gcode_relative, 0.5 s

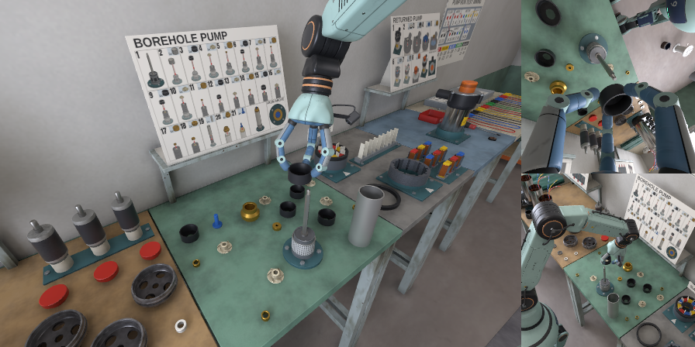R 412 -24 1048, -18 32 -93, -47 80 37, 46, tips 0 -23 147, 31 17 147, -30 16 147. Base. Camera 75 308 1336, 70 -46 -55, -57 -82 -3

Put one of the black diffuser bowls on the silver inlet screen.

G91 G1 X-16.2 Y-10.5 Z-1.4 A0.0 B0.0 C0.0 S31.4
